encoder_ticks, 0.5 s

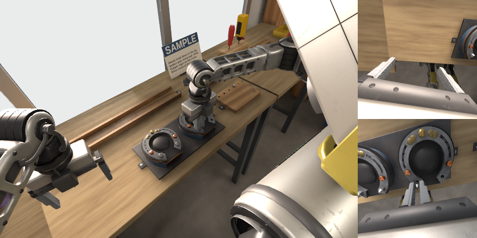R joints 86 23 -89 99 -94 91 -110, 417 -43 78, 0 0 -100, 12 -99 0, 13. L joints 98 78 -85 117 -83 101 -142, 361 343 167, 0 0 -100, -3 -100 0, 110. Torso joints 404. Base. Camera 62 246 582, 60 -35 -72, -56 -83 -6
3021,2306,1040,3179,979,3079,791,13,3164,2933,1077,3376,1108,3193,431,110,404,0,0,2048

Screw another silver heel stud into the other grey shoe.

3011,2305,1037,3180,963,3072,919,0,3164,2932,1077,3376,1108,3193,431,110,404,0,0,2048
